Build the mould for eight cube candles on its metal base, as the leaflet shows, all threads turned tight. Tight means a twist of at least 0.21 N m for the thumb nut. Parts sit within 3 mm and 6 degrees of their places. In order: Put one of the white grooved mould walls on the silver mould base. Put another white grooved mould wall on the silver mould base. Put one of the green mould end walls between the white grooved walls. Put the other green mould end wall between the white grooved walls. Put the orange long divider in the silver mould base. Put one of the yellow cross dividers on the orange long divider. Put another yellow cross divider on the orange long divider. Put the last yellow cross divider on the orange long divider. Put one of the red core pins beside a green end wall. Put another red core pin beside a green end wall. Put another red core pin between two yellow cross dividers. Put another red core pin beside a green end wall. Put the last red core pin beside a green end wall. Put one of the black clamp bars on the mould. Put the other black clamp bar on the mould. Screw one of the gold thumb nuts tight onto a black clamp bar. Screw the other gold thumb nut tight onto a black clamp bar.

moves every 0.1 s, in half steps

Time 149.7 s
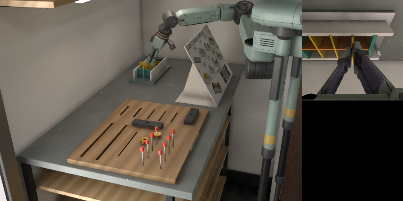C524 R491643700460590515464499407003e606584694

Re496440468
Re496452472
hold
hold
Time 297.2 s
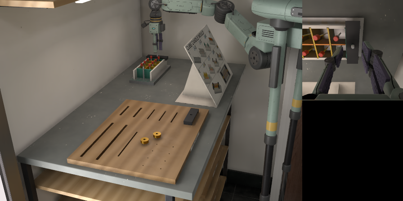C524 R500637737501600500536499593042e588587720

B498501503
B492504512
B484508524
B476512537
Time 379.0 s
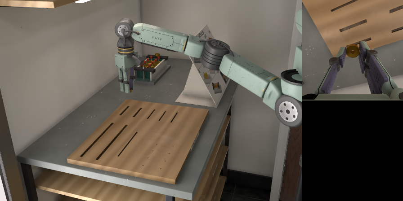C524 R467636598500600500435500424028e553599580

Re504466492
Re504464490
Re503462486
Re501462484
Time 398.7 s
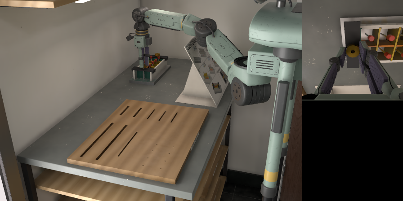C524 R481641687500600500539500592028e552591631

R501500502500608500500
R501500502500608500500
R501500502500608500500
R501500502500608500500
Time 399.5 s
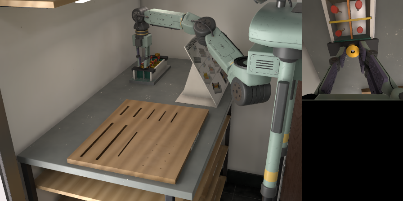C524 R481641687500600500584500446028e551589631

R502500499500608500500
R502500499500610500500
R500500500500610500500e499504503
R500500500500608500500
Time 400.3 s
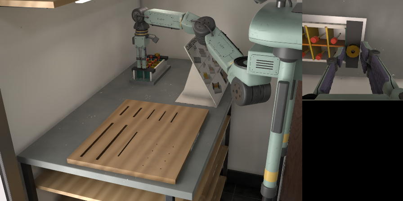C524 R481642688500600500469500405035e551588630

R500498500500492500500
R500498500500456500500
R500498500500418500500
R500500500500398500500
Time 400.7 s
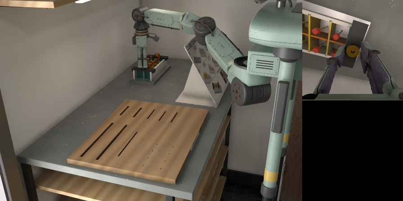C524 R481641687500600500491500400035e551589630

R499500498500396500500
R500500500500398500500
R502500499500398500500
R500500500500398500500
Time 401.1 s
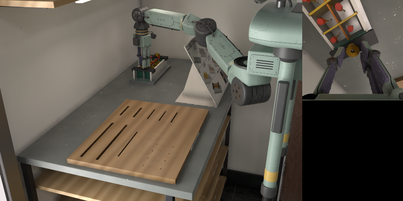C524 R481641687500600500571500429035e552591632

R500500500500396500500
R500502500500398500500
R500500500500404500500
R500500500500438500500
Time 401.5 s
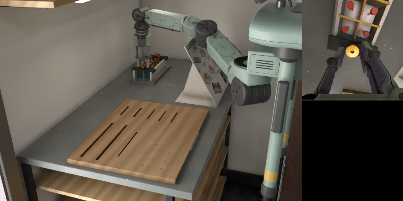C524 R481641687500600500600500497035e552593632

hold
hold
hold
R500500500500500500500e496490495
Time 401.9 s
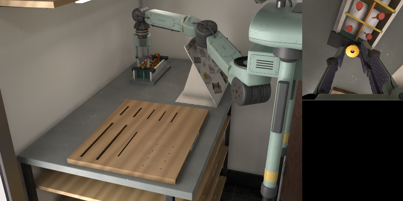C524 R481641687500600500600500507035e552593632

Re494478490
Re491474486
Re490474485
Re488476485
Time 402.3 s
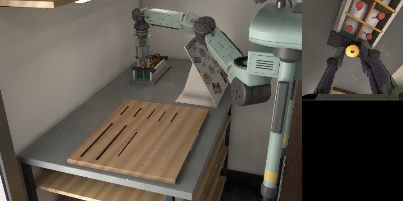C524 R481641687500600500600500507035e551588630

Re487476483
Re485476482
Re485478482
Re485480482
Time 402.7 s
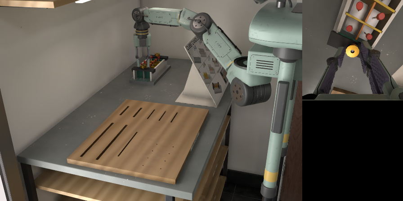C524 R481641687500600500600500507035e548583626

hold
hold
hold
R500502500500452500500e509512512
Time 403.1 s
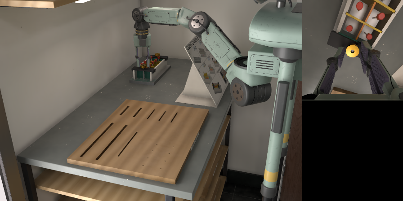C524 R481641687500600500600500507035e546581625

R499502498500402500500e523532527
R500500500500384500500e529548536
R501498502500386500500e520542529
R501498502500386500500
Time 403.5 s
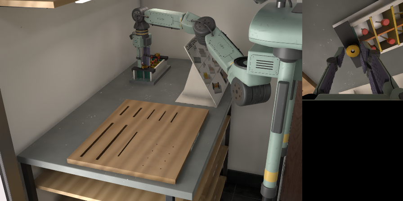C524 R481641687500600500573500568035e551589631

R500500500500384500500
R500502500500386500500
R500502500500392500465
R500500500500430500500
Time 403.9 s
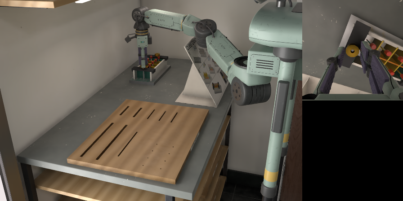C524 R481641687500600500486500599034e552592632

hold
hold
hold
hold
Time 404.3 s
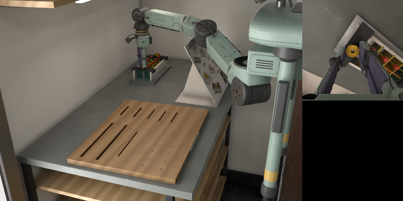C524 R481641687500600500476500597028e552592632

R500500500500508500500
R500500500500546500500
R500500500500586500500
R500500500500606500500
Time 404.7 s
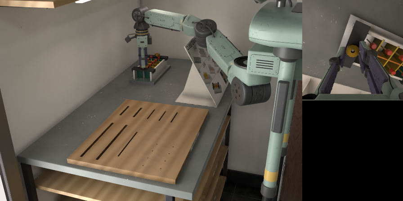C524 R481641687500600500499500600028e552592632

R500500500500610500500
R501500502500612500500
R501500502500610500500
R501500502500608500500
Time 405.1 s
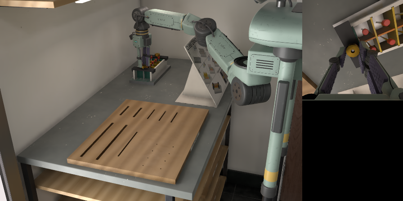C524 R481641687500600500578500562028e551590631

R501500502500610500500
R501500502500610500500
R501500502500610500500
R501500502500610500500
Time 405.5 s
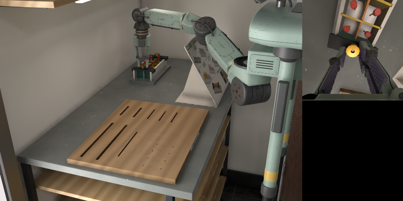C524 R481641687499600500599500484028e551589630

R501500502499608498500e498508501
R500500500499610498500
R502500499500608500500
R502500499500610500500e500498500
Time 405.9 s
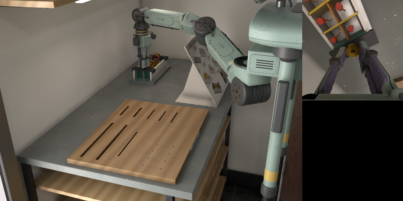C524 R481641687500600500556500417028e551589630

R502500499499612498500
R502500499499610498500e497502499
R502500499499602498510
R502500499500564500507
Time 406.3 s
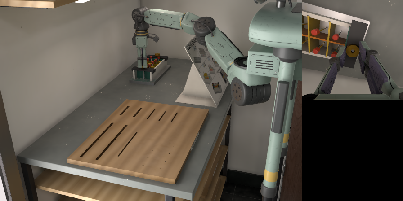C524 R481641687500600500479500402029e551589630

R500500500500524500500
hold
R497500499500492500500
R499498498500458500500
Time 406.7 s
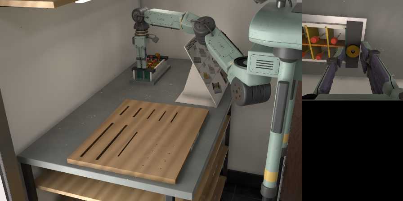C524 R481642687500600500471500404035e551588630

R500496500500420500500
R500500500500400500500
R500500500500398500500
R500500500500400500500
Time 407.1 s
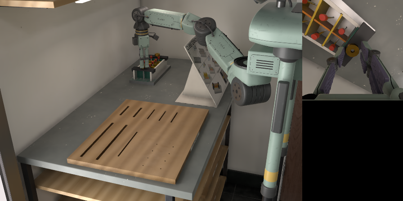C524 R481641687500600500537500407035e551590631

R500500500500400500500
R501500502500398500500
R500500500500400500500
R500500500500398500500
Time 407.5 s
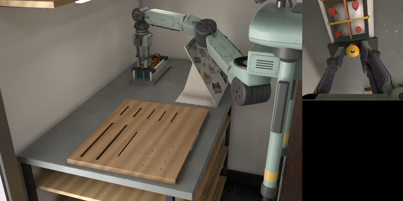C524 R481641687500600500590500457035e552592632

R500502500500404500500
R500500500500442500500
R500500500500478500500
hold
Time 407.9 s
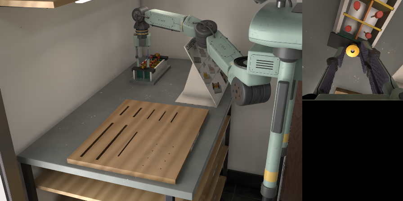C524 R481641687500600500600500502035e552593632

hold
hold
Re495486493
Re492474486
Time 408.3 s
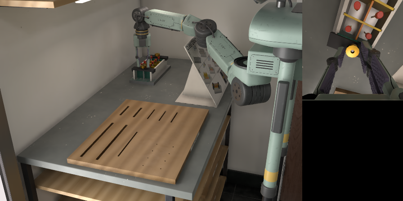C524 R481641687500600500600500502035e552592632

Re492470484
Re490474485
Re487476483
Re487478483
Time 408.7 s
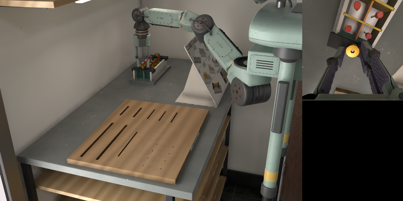C524 R481641687500600500600500502035e549586628

Re485478482
Re485480482
Re485482482
hold
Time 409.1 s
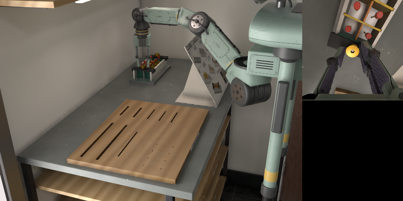C524 R481641687500600500600500502035e546582624

hold
hold
R500502500500452500500e514514514
R499500498500404500500e527534530
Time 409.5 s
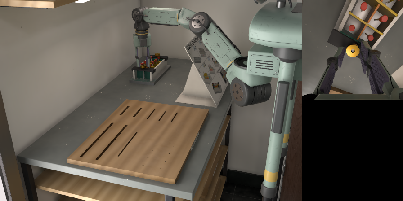C524 R481641687500600500597500526035e547582625

R500500500500384500500e530548538
R501500502500384500500e522542528
R501500502500386500500
R500500500500384500500
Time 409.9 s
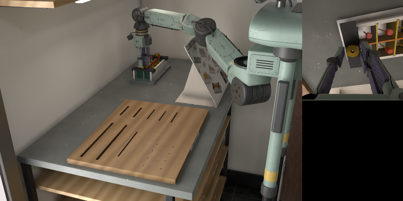C524 R481641687500600500552500585035e551590631

R500500500500382500500
R500500500500390500465
R500502500500434500500
hold
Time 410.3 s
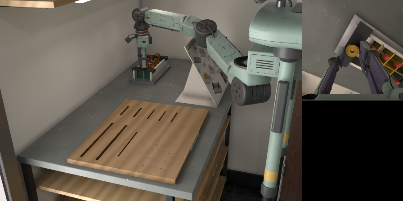C524 R481641687500600500481500598029e552592632

hold
R500500500500500500500
hold
R500500500500508500500
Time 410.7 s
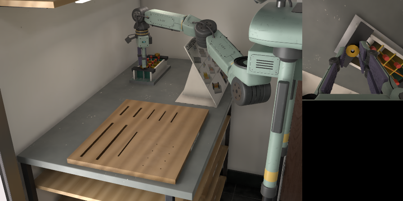C524 R481641687500600500481500598028e552592632

R500500500500546500500
R500500500500586500500
R500500500500602500500
R500500500500606500500
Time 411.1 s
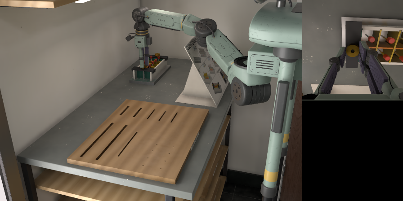C524 R481641687500600500532500595028e552591632

R500500500500610500500
R500500500500608500500
R500500500500608500500
R500500500500606500500
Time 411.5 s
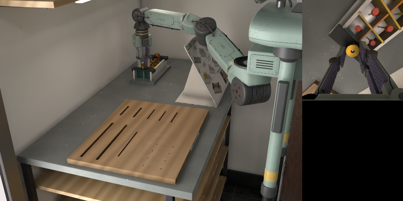C524 R481641687500600500595500532028e552590631

R501500502500608500500
R501500502500608500500
R501500502500608500500
R500500500500610500500e500506504
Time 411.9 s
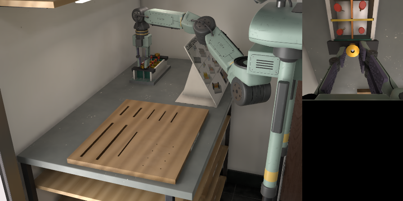C524 R481641687500600500592500462028e551588630

R500500500500606500500
R501500502500606500500
R501500502500610500500e497502499
R500500500500606500500
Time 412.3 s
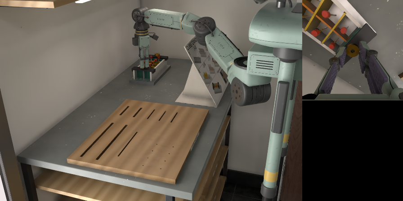C524 R481641687500600500527500404028e551589630

R500500500500608500500
R500500500500600500510
R502500499500562500507
R502500499500522500500
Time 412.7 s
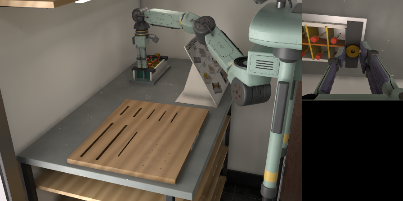C524 R481641687500600500471500404032e551588630

R500500500
R498500501500494500500
R500500500500458500500
R500498500500420500500
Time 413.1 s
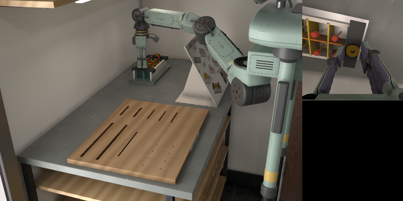C524 R481641687500600500482500402035e551588630

R500498500499402498500
R499498498500400500500
R500500500500398500500
R501500502500398500500
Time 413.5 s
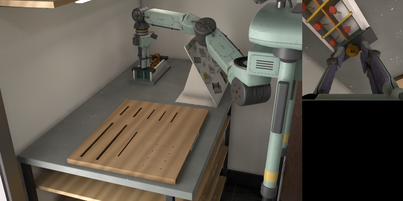C524 R481641687500600500561500421035e551590631

R500500500500396500500
R500500500500398500500
R500500500500398500500
R500500500500408500500
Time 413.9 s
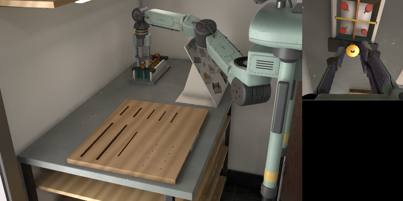C524 R481641687500600500597500476035e551592632

R500502500500440500500
hold
hold
hold
hold
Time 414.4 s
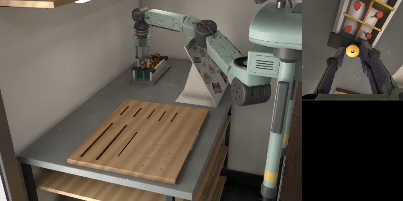C524 R481641687500600500600500502035e552592632

R500500500500500500500e497482493
Re492472486
Re490472485
Re490476485
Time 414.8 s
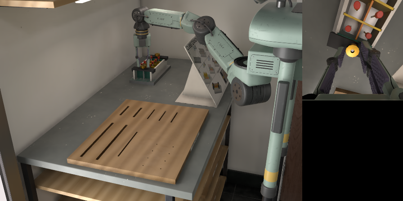C524 R481641687500600500600500502035e550588630

Re487476483
Re487478483
Re485480482
Re485482484
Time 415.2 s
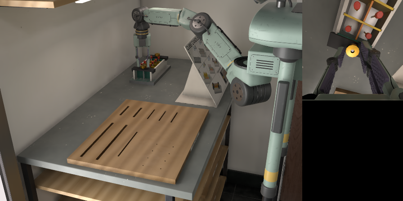C524 R481641687500600500600500502035e548583626

hold
hold
hold
R500502500500452500500e515516516
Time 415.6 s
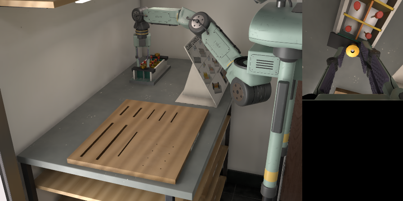C524 R481641687500600500600500506035e547582625

R499500498500402500500e527538530
R501500502500386500500e525544531
R501500502500388500500
R500500500500384500500
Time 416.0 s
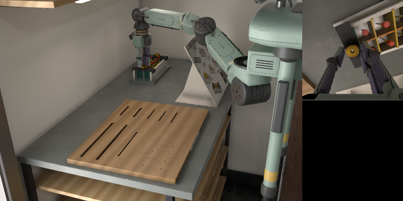C524 R481641687500600500561500579035e551589631

R500500500500382500500
R502500499500384500500
R500500500500392500465
R500500500500432500500
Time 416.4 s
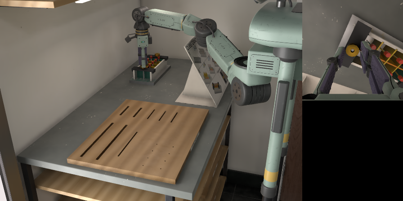C524 R481641687500600500491500600035e552591632

R500502500500476500500
hold
hold
hold
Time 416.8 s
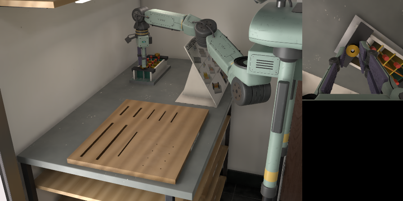C524 R481641687500600500480500598028e552591632

R500502500500508500500
R500502500500546500500
R500502500500586500500
R500502500500606500500
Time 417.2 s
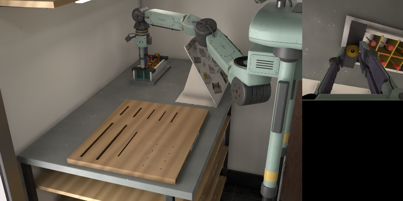C524 R481641687500600500523500597028e552591632

R500502500500608500500
R500502500500608500500
R500502500500606500500
R500502500500606500500
